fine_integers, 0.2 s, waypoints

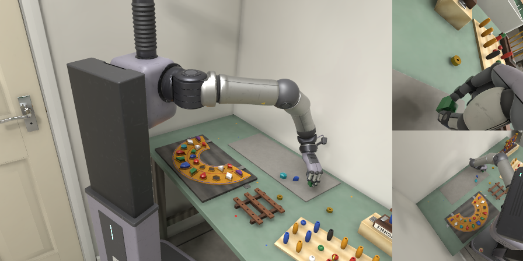R 415 -472 805, 0 0 -100, -69 -72 0, 6, tips 12 25 104, 14 52 105, 5 37 55, -8 34 50. Base. Camera -570 -684 1527, 69 54 -49, 62 -78 1
41493,-47204,80485,29109,-11754,-11,645,1249,2533,10400,1350,5201,10533,528,3675,5517,-832,3407,4957,0,0,0

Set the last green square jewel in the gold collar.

39497,-42251,82265,28856,-12392,-32,0,1356,3696,10017,1478,4084,10145,526,3675,5386,-833,3456,4803,-7,6,2
